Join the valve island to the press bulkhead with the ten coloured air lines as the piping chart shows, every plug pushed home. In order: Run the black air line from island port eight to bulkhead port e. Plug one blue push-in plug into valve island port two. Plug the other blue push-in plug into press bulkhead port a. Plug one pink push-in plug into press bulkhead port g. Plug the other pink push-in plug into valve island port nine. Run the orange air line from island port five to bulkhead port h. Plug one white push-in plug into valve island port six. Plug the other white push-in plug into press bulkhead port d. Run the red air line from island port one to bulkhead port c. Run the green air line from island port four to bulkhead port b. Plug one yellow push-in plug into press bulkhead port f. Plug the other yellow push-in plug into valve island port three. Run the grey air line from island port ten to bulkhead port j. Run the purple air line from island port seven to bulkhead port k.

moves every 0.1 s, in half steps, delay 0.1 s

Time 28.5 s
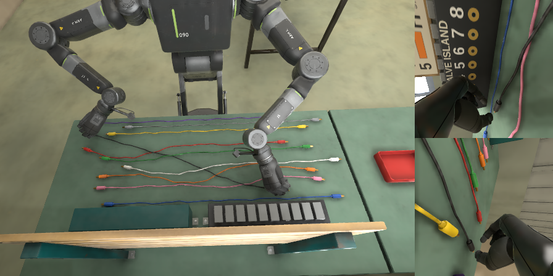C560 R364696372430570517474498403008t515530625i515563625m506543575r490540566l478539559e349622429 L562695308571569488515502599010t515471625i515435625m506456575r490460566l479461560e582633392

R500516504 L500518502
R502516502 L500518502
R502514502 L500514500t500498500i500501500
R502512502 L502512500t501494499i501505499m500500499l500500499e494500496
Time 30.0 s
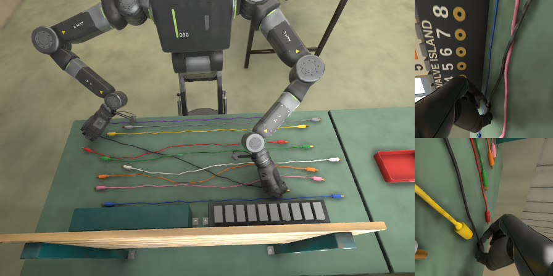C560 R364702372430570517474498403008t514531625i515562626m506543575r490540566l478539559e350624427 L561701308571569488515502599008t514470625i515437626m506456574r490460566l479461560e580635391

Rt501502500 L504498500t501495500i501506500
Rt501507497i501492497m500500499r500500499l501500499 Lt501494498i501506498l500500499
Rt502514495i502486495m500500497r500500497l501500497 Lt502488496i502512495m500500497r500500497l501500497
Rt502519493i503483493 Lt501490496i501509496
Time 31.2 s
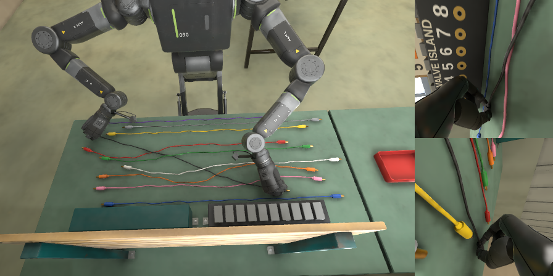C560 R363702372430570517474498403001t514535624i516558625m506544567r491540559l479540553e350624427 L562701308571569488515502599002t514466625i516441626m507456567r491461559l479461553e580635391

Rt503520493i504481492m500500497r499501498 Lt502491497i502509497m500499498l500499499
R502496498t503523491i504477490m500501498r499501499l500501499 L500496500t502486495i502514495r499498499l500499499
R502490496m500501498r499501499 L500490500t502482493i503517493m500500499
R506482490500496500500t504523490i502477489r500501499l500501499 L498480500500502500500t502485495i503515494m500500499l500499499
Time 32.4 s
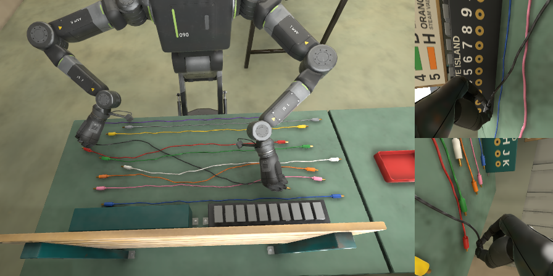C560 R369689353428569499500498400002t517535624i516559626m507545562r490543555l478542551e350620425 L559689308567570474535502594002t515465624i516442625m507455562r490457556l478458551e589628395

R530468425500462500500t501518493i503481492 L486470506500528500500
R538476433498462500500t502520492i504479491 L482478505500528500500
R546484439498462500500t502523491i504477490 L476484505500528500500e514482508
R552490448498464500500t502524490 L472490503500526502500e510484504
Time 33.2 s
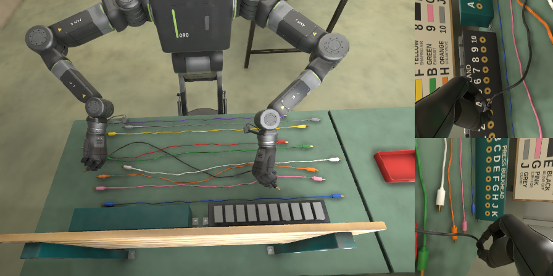C560 R387682324439569461552499415000t512537624i517558626m507545562r490543555l478542551e353619417 L548682308551569450569502573002t515465624i516442625m507455562r490457556l478458551e596622399

R560496454498464500500t508523491 L468498503500528500500
R559496456498462500500 L468498503500528502500
R559496458500462498500 L466496503500528502500
R559496462500464498500 L468496501500526500500
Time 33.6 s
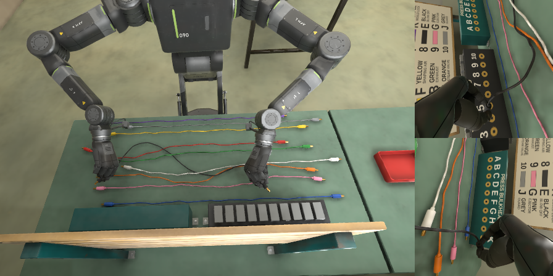C560 R402682313453569445575499434001t515536624i517558625m507545562r490543555l478542551e358620409 L539682308538570439584502555002t515465624i516442625m507455562r490457556l478458551e596620399

R559498466500462500500 L466498499500528500500
R559498472500462500500 L466500495500528500500
R559500478500462500500e525472461 L466500491500528500500
R559500484500464500500t502520492i503480492e527464461 L466500491500528502500
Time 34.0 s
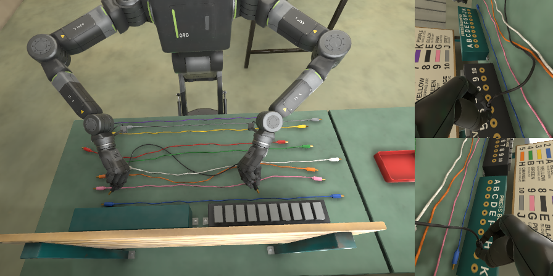C560 R413682306467569436589499454001t517536624i516558625m507545562r490543555l478542551e361618403 L533682307528569434592501540002t515465624i516442625m507455562r490457556l478458551e594618397

R558500486500464498500t501513495i501487495e533456457 L466498489500528502500
R558500486500464498500t501511496i501489496 L466500489500528500500
R556500486500464500500t501511497 L466502487500526500500
R548504486500466500500i502490497 L472506487500524500500
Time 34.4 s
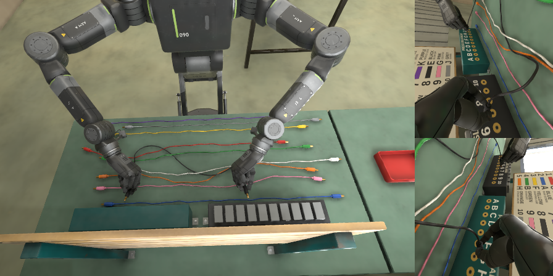C560 R426683302486569429598498479002t516535624i516558625m507545562r490543555l478542551e368610394 L525683304513570429598502520002t515465624i516442625m507455562r490457556l478458551e589611392

R540508485500470500500 L476508487500522500500
R528514487500478500500 L484514489500518500500
R518516491500484500500 L490516492500512500500
R508516496500490500500e516514489 L496514496500506500500
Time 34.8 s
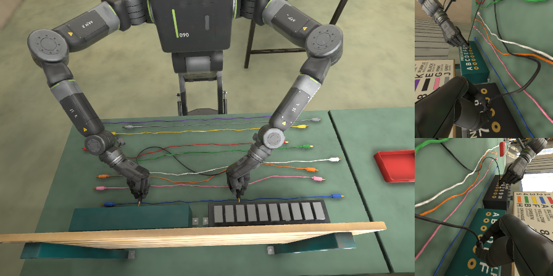C560 R435685298501569428600498500002t516535625i516559626m507545562r490543555l478542551e380602384 L519685301502570428600502504002t515465624i516442625m507455562r490457556l478458551e581606386

R504510498e506518494 L498510498500504500500
R502504500i501488496
L500500502
hold
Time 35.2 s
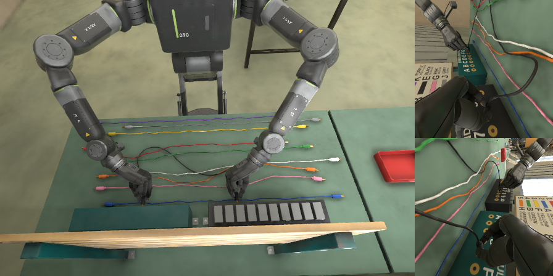C560 R437688297504569428600498504002t516535625i516559626m507545562r490543555l478542551e382604383 L518688300499570428600502501002t515465624i516442625m507455562r490457556l478458551e578607385

hold
R500502502 L502504502
R498504502 L502508502
R500504500t500511496 L502506500
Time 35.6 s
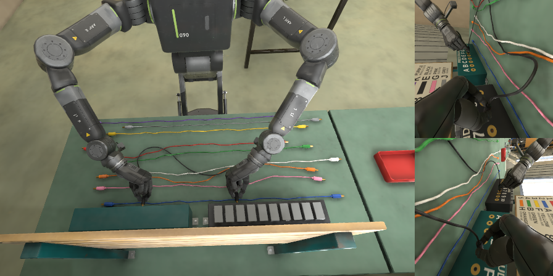C560 R437688297504569428600498504002t516535625i516558626m507545562r490543555l478542551e382605383 L519688300499570428600502501002t515465624i516442625m507455562r490457556l478458551e578607385

R500500494500498500500e506508496 L502502496
R502498494e508506494 L500500494
R500498494e508504494 L500498494
hold
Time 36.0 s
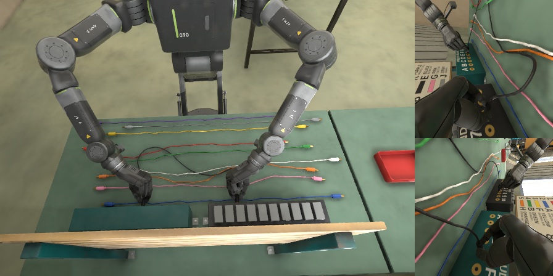C560 R437689296505569428600498505002t515535624i516558626m507545562r490543555l478542551e383606382 L519689298499570428600502501002t515465624i516442625m507455562r490457556l478458551e577608384

hold
hold
hold
hold
hold
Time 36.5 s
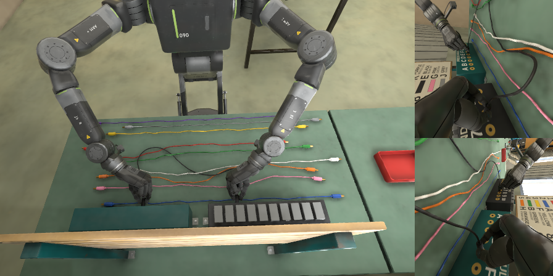C560 R437689296505569428600498505002t515535624i516558626m507545562r490543555l478542551e383606382 L519689298499570428600502501002t515465624i516442625m507455562r490457556l478458551e577608384

R498498502
hold
hold
hold
R500498498 L500498498
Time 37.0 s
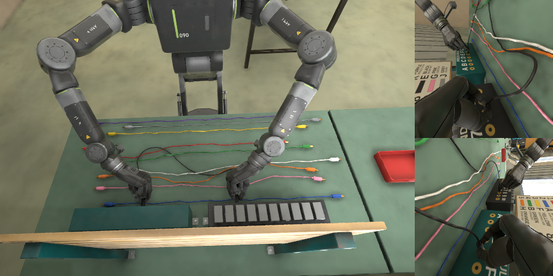C560 R436689296505569428600498505002t515535624i516558626m507545562r490543555l478542551e383606382 L519689298499570428600502501002t514465624i516442625m507455562r490457556l478458551e577608384

R500498496 L500498496
Rt501512496i502487495
Rt502514495i503485494 Lt502488496i501511496
Rt502517494i503483493 L502498498t502486495i502513495
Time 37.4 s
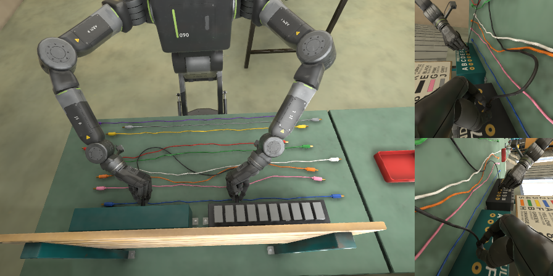C560 R436689295505570428600498505002t515535624i516558626m507545562r490543555l478542551e383606382 L519689298499570428600502501002t515465624i516442625m507455562r490457556l478458551e576608383

Rt502520493i503481492 Lt503484494i503516494
Rt502522492i503479491 Lt503482494i503518493
Rt503524490i505477490 L502498500498498500500t503479492i504520491
R502498498 L502498498t503477491i504522490
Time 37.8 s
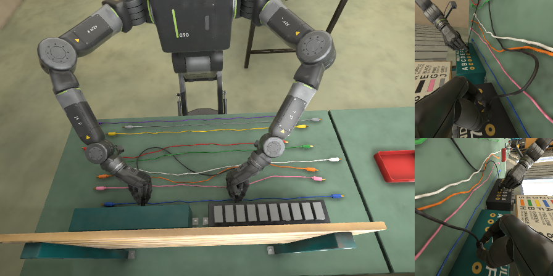C560 R436689295505570428600498505001t515535624i517557625m507545562r490543555l478542551e383606382 L519689298499570428600502501001t515465624i516442625m507455562r490457556l478458551e576608383

R504498498500500500500t503522492i499480491 L502498498
R500496492t505523491i505477490 L498498496t502480492i498520491
R500496488t504524491e506508496 L500496490t504478491i502522490
R501496484e508510494 L503496484
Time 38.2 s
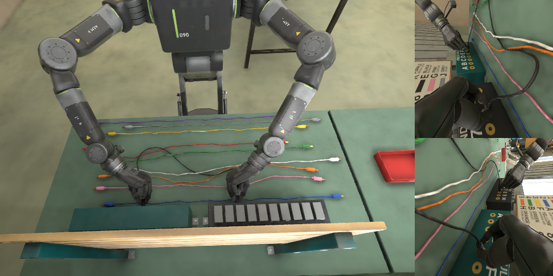C560 R436689295505570428600498505001t514535624i516557625m507545562r490543555l478542551e384606381 L519689297500569428600502501001t515465624i517443625m507455562r490457556l478458551e576609383

R499498484e506510496 L503498482
R499496484 L504498486
hold
hold
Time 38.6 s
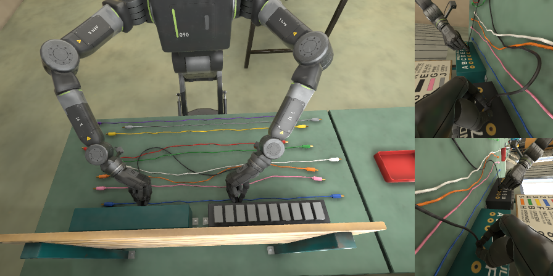C560 R437689294505570429600498506000t516536624i516557625m507545562r490543555l478542551e385608381 L519689296499569428600502501001t517465624i516443625m507455562r490457556l478458551e574608382

hold
R498498496t501522491i504478490 L504498496t501479492i504520491
R500498504t500516494i503484494 L502496502t501485495i503515495
R500498504t500505498i501494498 L502496504500500500500t500495499i501505499
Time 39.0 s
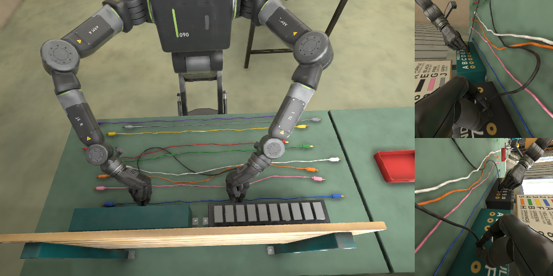C560 R436689294505570429600498505000t516536624i516557625m507545562r490543555l478542551e384608381 L519689296499569428600502501001t517465624i516443625m507455562r490457556l478458551e574608383

Rt501500500i499500500 Lt501500500i499500500
Rt501499500i499501500 Lt500501500i499499500
Rt501499500i499502500 Lt500502499i499499499
Rt500498500 L500498502t500502499i500499499
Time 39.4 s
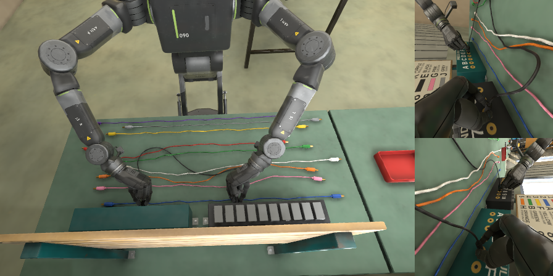C560 R436689294505570428600498505003t516534625i516559626m507545562r490543555l478542551e383608382 L519689296499570428600502501003t517466624i516440626m507455562r490457556l478458551e575608383

Rt500496500i499504500 Lt500502500i500498499
Ri499504499 Lt500502500
Ri500502500m500500501r500500501 Li500499500m500500501
Rm500500502r500499502l500499501 Lm500500502r500502503l500501501
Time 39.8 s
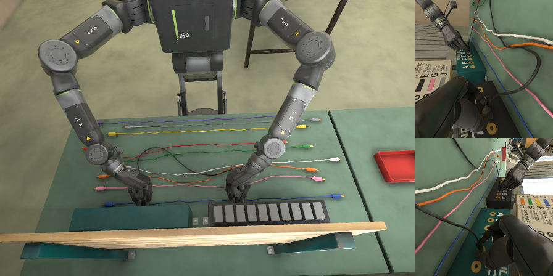C560 R436689294505570428600498505009t516531624i515563626m507545562r490543555l478542551e383608382 L519689296499569428600502501006t516468624i516438625m507455562r490457556l478458551e575608383

R502498506m500499507r500498506l501498505 L500498506t499501501i499499501m500501507r500502507l501502505
R501502528t499500500m500499505r500499504l500498504 L499504526m500503507r500501505l500502504
R501506546t499503500i500496500m500499509r500499508l501498507 L499506546t499499500i500501500m500501510r500501507l501502507
R501504536t499505500i500494500r500499506 L501504538t500495500i501505500
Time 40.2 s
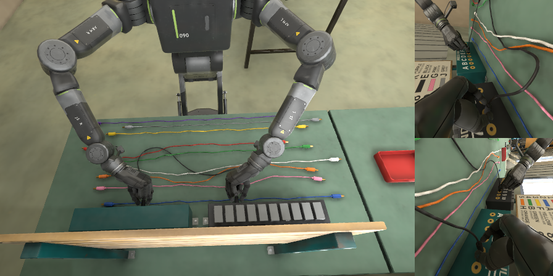C560 R436689296505570428600498505009t516530624i515564626m507544568r490541560l478540554e382608383 L519689298499569428600502501008t516470624i515437626m507457568r490459561l479460555e577608384

Rt500505500i501494500 Lt500495500i501505500
Rt500505500i501493500 L500500500i500505500
R500500496t500505500i501494500 L498500496t499496500i500505500
Rt500505500i501494499 Lt499496500i500505500
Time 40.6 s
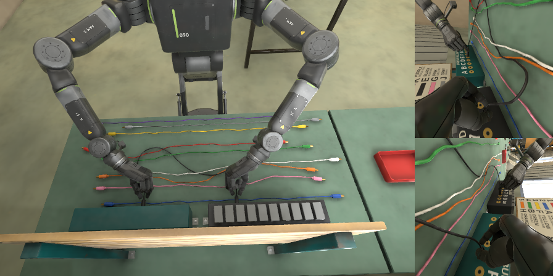C560 R436690300505569428600498505000t515536625i516556626m507543574r490540566l479539559e379609385 L518690302499569428600502501000t516465624i516442626m507457575r490460566l479461559e580610386

R500498498t500505500i501494499 L502496498t500495500i501505500
R500496496t500505500i501494498 L502494496t500495500i501506499
R500494490t500507499 L502494490t500495500i501506499
R499494484t499505499i500496499 L503496484t499493500i501506499
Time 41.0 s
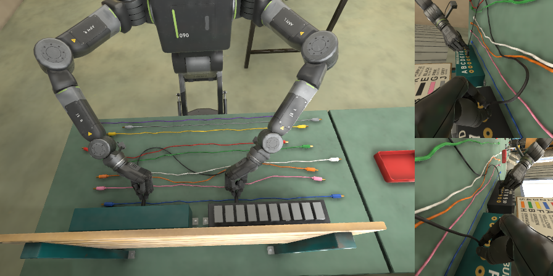C560 R436690299505570428600498505000t516538625i517553626m507543574r490540566l479539559e379609384 L518690302499570428600502501000t516461625i516446626m507457575r490460566l479461559e580610386

R499494482t500510496i501491497m500500499r500500499l500501499 L503496482t499495499i500502499
R499494478t500515494i502486494m500500497r500500497l501500498 L505494478t499490496i501508497m500500499r500500499l500500499
R499494476t500517493i503484493l501500497 L505494474t499485494i502514495m500500497r500500497l500500498
R497496474m500500497r500500497l501500497 L505496472t500483493i503517494l501500497
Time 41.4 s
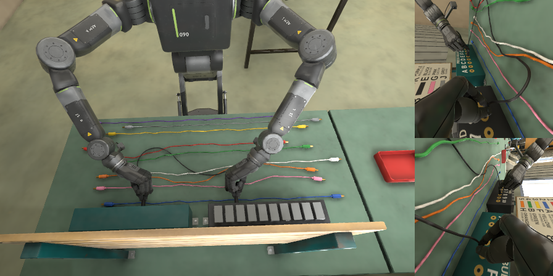C560 R436689298505570429600498506000t517540625i517552626m507543573r490540565l479539558e381608383 L518689301499570428600502501000t517459626i517447626m507457574r490460566l479461559e578609384

R497496472i502485494m500500497r500500497 L505496474m500500497r500500497
R499498478t497514495m500500497r500500497l500500498 L503496480m500500497r500500497l501499497
Rm500500497r500500497l500500498 Lm500500497r500500497
Rm500500497r500500497l500500498 L505500484i494513494m500500497r500500497l500500498
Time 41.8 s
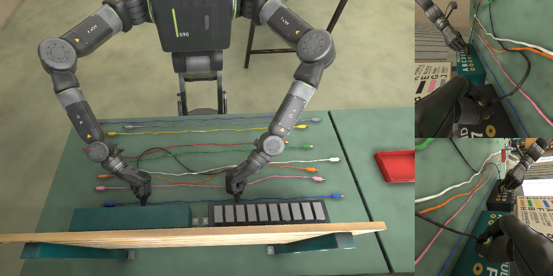C560 R436689296505570429600498505000t521542624i523551626m507544569r490540561l479539555e383608382 L519689299499570428600502501000t522460625i526450626m507456571r490460562l479461556e576608383

Rm500500497l500501498 Lm500500497r500500497l500500498
Rm500500497r500501498 Lt495481493m500500497l500500498
R500500494t495512495i495486494l500501499 L504500492t495481494m500500497r500499498l500499498
R502500510t495512496i495487495m500501498r500501498l500501499 L500502508t495483495m500500497
